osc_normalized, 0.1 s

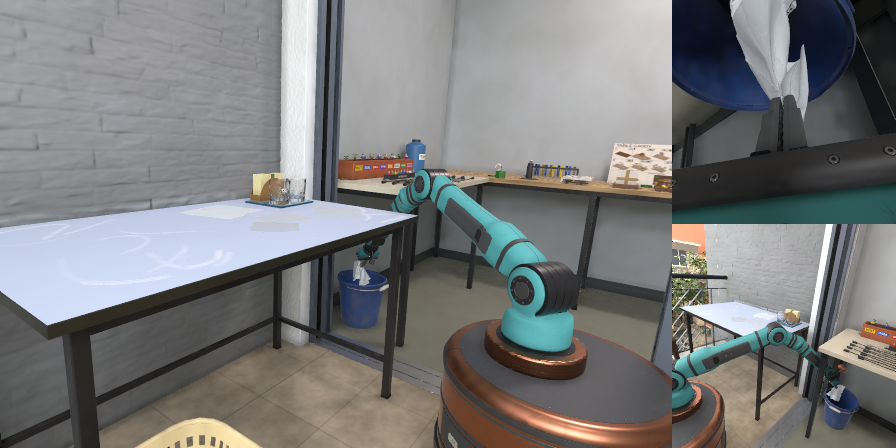R 949 -700 357, 46 -36 -82, 61 79 0, 2. Base. Camera 30 1199 1015, 49 -85 -20, -86 -51 4

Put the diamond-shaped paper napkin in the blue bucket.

[0.054, -0.039, -0.125, 0.005, 0.006, 0.001, 1.00, 0.000, 0.000, 0.000]
